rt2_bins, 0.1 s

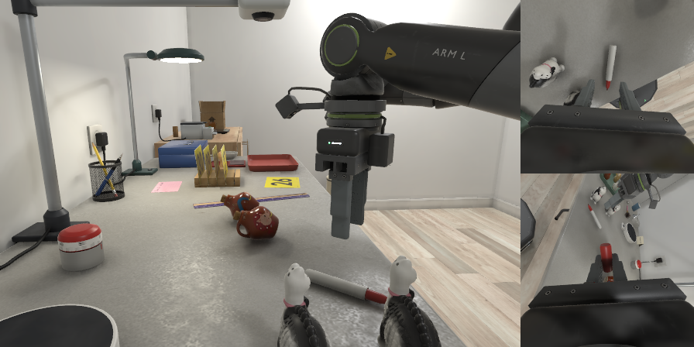R 473 26 188, -29 85 -45, 32 53 79, 16. L 301 295 107, 0 0 -100, 14 -99 0, 45. Camera 115 663 259, 66 -72 -22, -74 -67 -1

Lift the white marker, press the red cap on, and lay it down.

0 128 128 128 128 128 128 255 129 127 116 128 128 128 151
